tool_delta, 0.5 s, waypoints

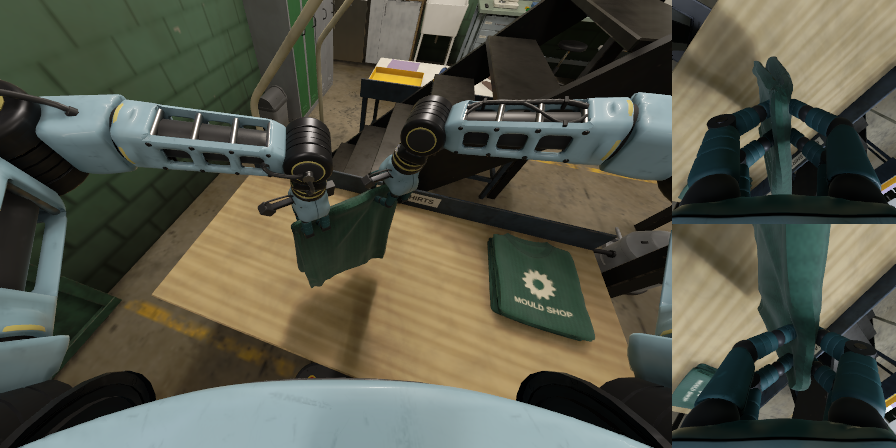R 121 412 370, -9 98 20, -43 -22 88, 3, tips 18 7 127, 19 26 130, -19 25 130, -19 6 126. L -60 409 300, -10 98 19, -43 -21 88, 4, tips 19 9 129, 19 -12 128, -19 -10 128, -19 9 129. Base. Head 0 54. Camera 821, 0 81 58, 100 0 0

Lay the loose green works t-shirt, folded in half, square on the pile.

R485486483491493526497t501517487i500465484m500466484r500526477 L475530491490493526496t500479488i500531481m500530480r500468478 B500500500 E499500
